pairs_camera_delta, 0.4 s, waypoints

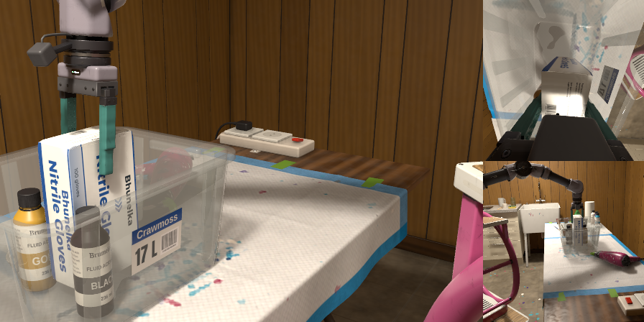R -221 1 812, -6 97 22, 83 17 -54, 65. Camera 442, 0 -95 -30

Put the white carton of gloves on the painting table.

position x=+4 y=-150 z=-44 rotation rx=+0.1 ry=-0.1 rz=+0.2 grip=-4
